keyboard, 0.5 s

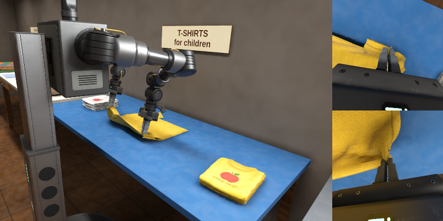R -96 480 1136, -20 96 -20, 70 0 -72, 5. L -323 400 1350, -19 96 -19, -74 -1 67, 5. Base. Camera 544, 1 30 95, 100 -5 0

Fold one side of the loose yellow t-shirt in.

R> a9 f9 s9 i3 l3 z2 L> a25 f15 s25 i4 q9 l1 z2
